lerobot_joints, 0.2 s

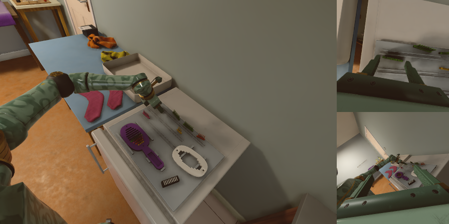R joints 21 56 20 128 -70 70 -29, 384 -195 335, 31 95 -5, 87 -30 -39, 110. L joints 80 60 -75 88 -138 79 12, 604 427 33, 46 3 -89, 6 -100 -1, 68. Torso joints 277. Camera 300 -51 613, 42 53 -74, 84 -54 10
{"right_j1.pos": 21.2, "right_j2.pos": 56.0, "right_j3.pos": 19.8, "right_j4.pos": 127.7, "right_j5.pos": -70.4, "right_j6.pos": 69.9, "right_j7.pos": -29.2, "right_grip.pos": 100, "left_j1.pos": 80.3, "left_j2.pos": 59.6, "left_j3.pos": -74.5, "left_j4.pos": 88.0, "left_j5.pos": -138.1, "left_j6.pos": 78.5, "left_j7.pos": 11.7, "left_grip.pos": 62, "t1.pos": 276.8}

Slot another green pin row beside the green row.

{"right_j1.pos": 21.3, "right_j2.pos": 56.0, "right_j3.pos": 19.7, "right_j4.pos": 127.6, "right_j5.pos": -70.4, "right_j6.pos": 69.9, "right_j7.pos": -29.2, "right_grip.pos": 100, "left_j1.pos": 79.9, "left_j2.pos": 59.1, "left_j3.pos": -74.6, "left_j4.pos": 87.2, "left_j5.pos": -138.1, "left_j6.pos": 77.8, "left_j7.pos": 11.7, "left_grip.pos": 62, "t1.pos": 276.8}
